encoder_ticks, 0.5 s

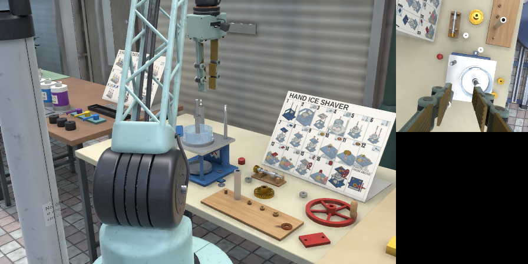R joints 56 30 91 0 58 -56, 474 -662 332, 1 -1 -100, 0 100 -1, 44. Torso joints 31. Base. Camera -507 412 686, 65 -68 -35, -73 -69 -3
2689,2394,3083,2052,2707,1407,44,31,0,0,2048

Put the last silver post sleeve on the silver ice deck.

2732,2354,3252,2050,2586,1365,44,31,0,0,2048
